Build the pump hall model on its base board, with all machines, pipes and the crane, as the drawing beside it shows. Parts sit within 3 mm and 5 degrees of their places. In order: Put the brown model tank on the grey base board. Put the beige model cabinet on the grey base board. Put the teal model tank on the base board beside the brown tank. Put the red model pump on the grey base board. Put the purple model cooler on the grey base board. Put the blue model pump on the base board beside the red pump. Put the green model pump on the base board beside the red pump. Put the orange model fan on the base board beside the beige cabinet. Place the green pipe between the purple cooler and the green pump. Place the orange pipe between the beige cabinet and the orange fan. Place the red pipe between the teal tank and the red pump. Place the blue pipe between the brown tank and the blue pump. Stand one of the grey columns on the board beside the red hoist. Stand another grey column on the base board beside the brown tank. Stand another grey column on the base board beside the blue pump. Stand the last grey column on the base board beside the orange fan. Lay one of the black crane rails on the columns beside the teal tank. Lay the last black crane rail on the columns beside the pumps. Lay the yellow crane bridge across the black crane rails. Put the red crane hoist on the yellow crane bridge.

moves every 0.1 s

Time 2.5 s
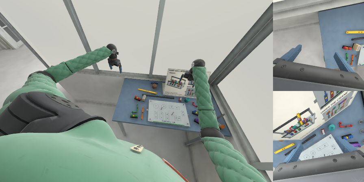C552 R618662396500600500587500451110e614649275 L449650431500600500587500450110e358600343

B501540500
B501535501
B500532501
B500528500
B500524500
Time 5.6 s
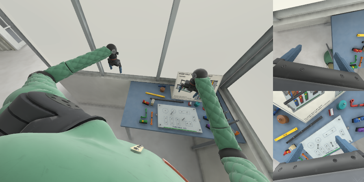C552 R608661368500600500587500451110e631653252 L448650431500600500587500450110e356600344

R501498498
hold
hold
Re506493505
R500498499e519483504
Re528476503
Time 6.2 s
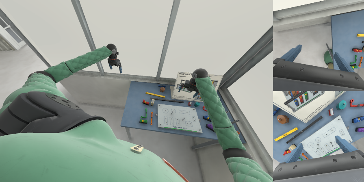C552 R609661368500600500587499451110e635651252 L449650431500600500587500450110e356600344

Re530472503
Re529470504
Re528469505
Re527469506
Re525468506
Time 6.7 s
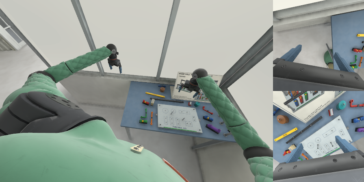C552 R608661368501600500587499451110e650636252 L448650431500600500587500450110e356600344

Re523467507
Re522466508
Re520466508
Re518465509
Re516465510
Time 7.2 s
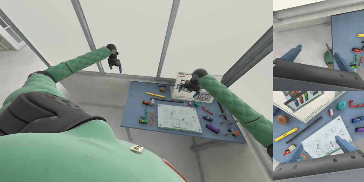C552 R608662368501600500587499451110e662618253 L448650431500600500587500450110e355600344

Re514466511
Re513465511
Re511465512
Re510464513
Re508465513
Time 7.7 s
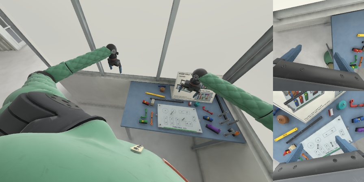C552 R608661368500600500587499451110e670599257 L448650431500600500587500450110e355600344

Re506465514
Re504464515
Re502467515
Re500475513
hold
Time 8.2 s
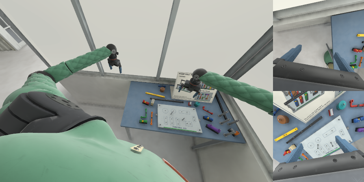C552 R608661368500600500587500451110e674581261 L448650431500600500587500450110e355600344

hold
hold
R500500498 L500500498
R500506498e497509506 L500506498e508516504
R500514499e497517506 L500514499e508524504
R500523499e496525506 L500522499e508530504
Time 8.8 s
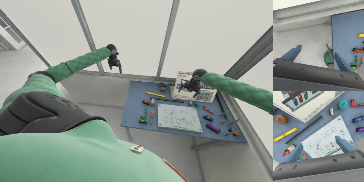C552 R608662368500600500587500451110e674580262 L448651431500600500587500450110e356600344

R501525499e496527505 L500524499e508530503
R501523499e496525505 L500522498e507528503
R500519498e497523505 L500519498e507527504
R500518498e497522505 L500518498e507527504
R500518498e497522505 L500518498e507528504
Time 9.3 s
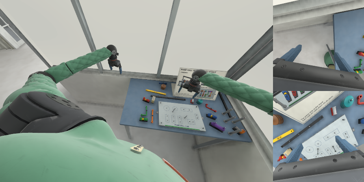C552 R608663367500600500587500451110e674581262 L448652431500600500587500450110e356600344

R500519499e497523505 L500518498e507528504
R500520499e497524505 L500519499e507529504
R501518499e497524505 L500517499e507529504
R501510499e498517505 L500509499e506523504
hold
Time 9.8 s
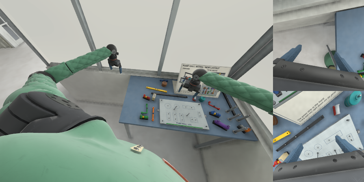C552 R608662368500600500587500451110e674580262 L448651431500600500587500450110e356600344

R500498498
hold
hold
hold
R493497503
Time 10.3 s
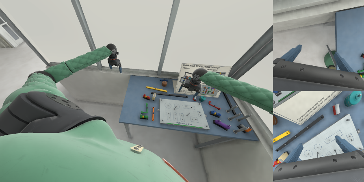C552 R608661368500600500587500451110e674580262 L448650432500600500587500450110e356600345

R483495508500499500489
R468498519501496500500
R457503530501494500466e470508546
R451507540500492500500e461509555
R455508546500491500490e456509556
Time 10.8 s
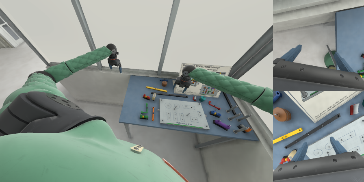C552 R591662380500600500591500458076e663582279 L448650432500600500587500450110e356600345

R464508551501491500500e454509553
R471508556501490500500
R480507558501491500500
R487507556501493500500
R493505547501496500500
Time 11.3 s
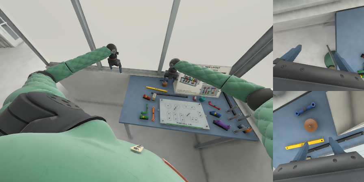C552 R577667409500600500596500472068e641586301 L449650431500600500587500450110e356600344

R498505533501498500500
R502504518e477503516
R503505508
R503503502
R501503499 L500498498
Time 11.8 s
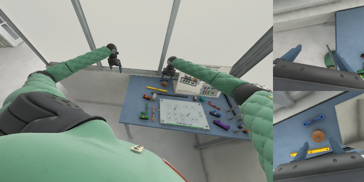C552 R577670419500600500597500474068e633586307 L449650431500600500587500450110e356599344

R500501499
hold
hold
hold
R500510499
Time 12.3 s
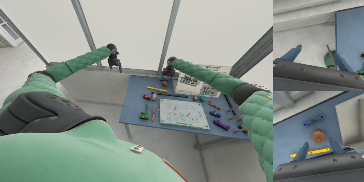C552 R577671419500600500597500474068e632587307 L449650431500600500587500450110e356599344

R500522499
R500530499
R501529499
R500524498e483515506
R501514498e486509506
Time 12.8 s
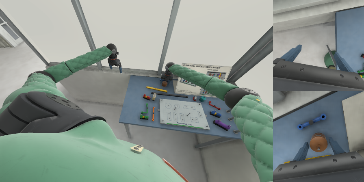C552 R577685419500600500597500474068e628594307 L449650431500600500587500450110e356599344

R500506499
R500503498500500500475
hold
hold
hold
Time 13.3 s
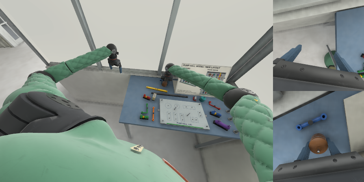C552 R577687419500600500597500474052e627595308 L449650431500600500587500450110e356600344

hold
R501492499
R500485496
R500476484
R499472468500498500500
R498475451500497500500e532490479
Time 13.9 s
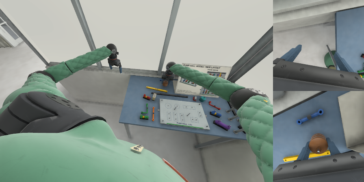C552 R576679413500600500597500475052e635592303 L449650431500600500587500450110e356599343

R496483438500496500500e535493473
R496491431499496501500e534498470
R496495431499495501500e531501469
R496497432499495500500e527503470
R495497432499495500500e526502469
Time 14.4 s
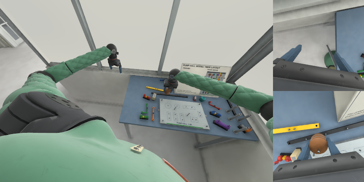C552 R574674381500600501598500483052e655589287 L449650431500600500587500450110e356600344

R495499433499496500500e523503470
R496500437499497501500e520503472
R497504450e513505479
R498508467499499500500
R499510483
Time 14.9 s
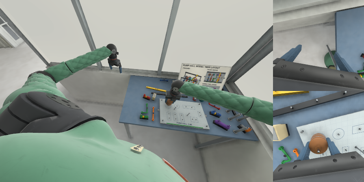C552 R573676354500600500599500487052e665590273 L448650432500600500587500450110e356600345

R500509494
R500507499
R500504499
R501501498
hold
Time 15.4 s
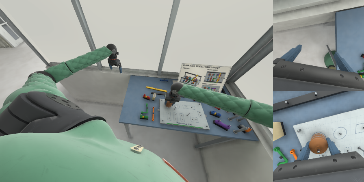C552 R573680353500600500599500487052e665592272 L449650431500600500587500450110e356600344

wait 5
R500499499
hold
hold
R500498499
hold
hold
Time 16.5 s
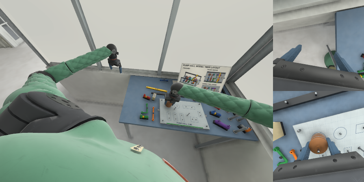C552 R573680353500600500599500487052e664592272 L449650431500600500587500450110e356600345

R500499498
R500500498
R501501498
R501502498
R500503498
R500503499
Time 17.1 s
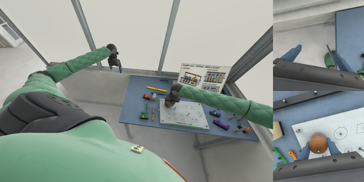C552 R573682353500600500599500487052e664593272 L449650431500600500587500450110e356600345

R500502499
R500501499
hold
hold
R500499499501500501514
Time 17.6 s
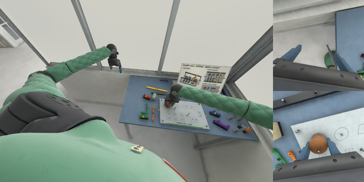C552 R573683353500600500599500487052e664593272 L449650432500600500587500450110e356600345

R500499499501500501512
R500499498500500500500
hold
R500497499
R501488499
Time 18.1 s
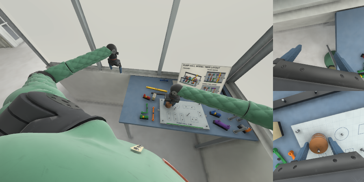C552 R572682353500600500599500487064e664594272 L449650432500600500587500450110e356600345

R499476500e501489505
R492462505500502500500e498482513
R482454512500504500476
R466462523500508500500
R455481531500511500474
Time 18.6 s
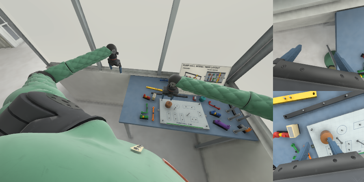C552 R562665360500600500598500479050e661587280 L448650432500600500587500450110e356600345

R449495536500513500500e457509548
R452503534500512500500
R462507526501509500500
R475510516
R489510506501502501500
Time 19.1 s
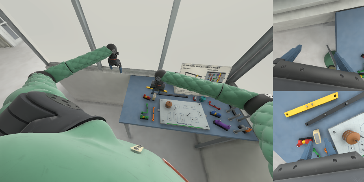C552 R543668373500600500594500465038e644592296 L449650431500600500587500450110e357600344

R496508501
R501506499
R500504499
R500502499
hold
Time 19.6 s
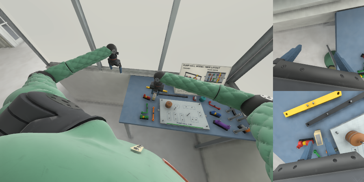C552 R543671374499600501593501464038e642594297 L449650431500600500587500450110e356600344

hold
hold
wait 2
R501510498500499499500
R501520498e491508504
R500521498
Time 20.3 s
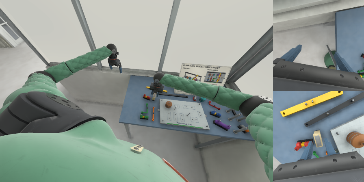C552 R543676374500600500594500465038e641596297 L449650431500600500587500450110e356600344

R500514499
R500508499500500500500
R500503499500500500475
R500500498
hold
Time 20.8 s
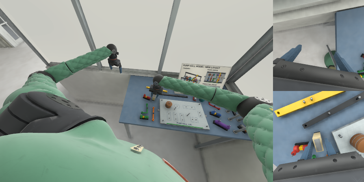C552 R543681374500600500594500465037e640598297 L449650431500600500587500450110e356600344

hold
R500499499
hold
R500498499
R500493499
R501485499
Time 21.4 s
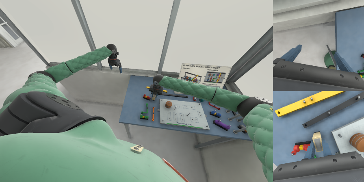C552 R543679374500600500594500465023e640598297 L449650431500600500587500450110e356600344

R502469498
R506455496e507479503
R518448491500499500500e517473496
R532453484499498500500e527473485
R546466478499497500500e534480473
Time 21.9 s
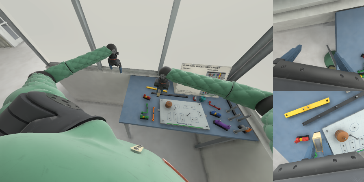C552 R552657369500600500594500467023e650586293 L449650431500600500587500450110e356600344

R555482474500496500500e537486464
R559495472500495500500e536492459
R561499472500495500500e535494455
R560502472499495500500e531494456
R560503472499495500500e529492455
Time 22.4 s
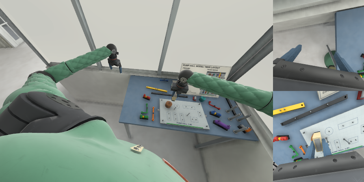C552 R582656356500600500597500475023e669580271 L448650431500600500587500450110e356600345

R561502472500495499500
R560502472500495499500
R560502471500495500500
R560502472500495500500e519492453
R560503472500495500500e517490454
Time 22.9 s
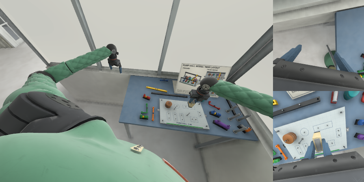C552 R613658343500600500599500484023e683576243 L448650432500600500587500450110e355600345

R558506473500496500500e513494457
R555514474500497500500e510499460
R547521478e506503469
R531525485e501508486
R513523493e498511499
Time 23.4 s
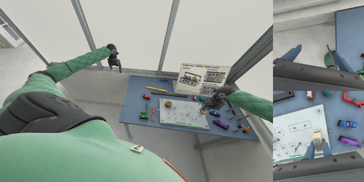C552 R636668333500600500599500488023e688575224 L448650432500600500587500450110e355600345

R503518498e497509507
R500512499
R500506499
R500503498
R501501498
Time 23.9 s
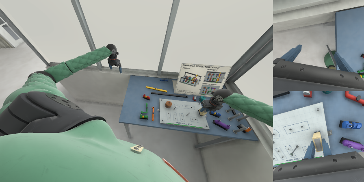C552 R636673333500600500599500488023e687577224 L448650432500600500587500450110e355600345

hold
hold
hold
R499499498
R499500497499500499500
R500502497
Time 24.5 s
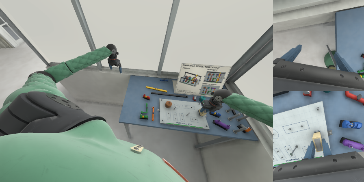C552 R636674333501600499599499488023e687578224 L448650432500600500587500450110e355600345

R500503498
R500503498
R500503498
R500503499
R500503499
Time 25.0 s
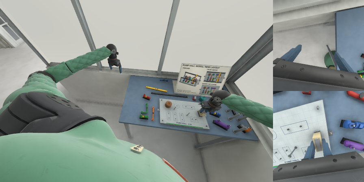C552 R636676332501600499599499488023e687579225 L448650432500600500587500450110e355600345

R500502499
hold
hold
R501500499500499501514
R501500499500499501511
R501500498500500500500
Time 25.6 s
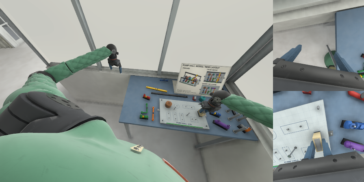C552 R636677333500600499599500488031e687579225 L448650432500600500587500450110e356600345

R500500498
R500493499
R500483500
R507474510500497500506
R517472526500493500500e498489521
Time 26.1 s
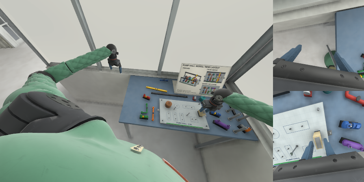C552 R637671334501600499599499490039e687577225 L448650432500600500587500450110e355600345

R525478543501488500519e495491533
R530490552501483501500e491497542
R531502554500481501500e488503545
R531505553501482500500e485507548
R527505545501486500500e485508542
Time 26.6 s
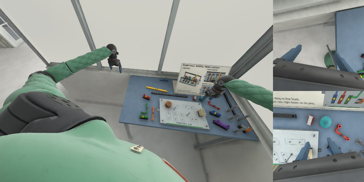C552 R651668360499600499598501518058e683575242 L448650432500600500587500450110e355600345

R521504534501491500500e487506533
R513504521501495499500e489507525
R507505510501498499500
R504505503
R502505500
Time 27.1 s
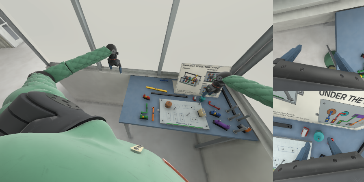C552 R658671371499600500596501526058e680577251 L448650431500600500587500450110e355600344

hold
R500500499
hold
hold
hold
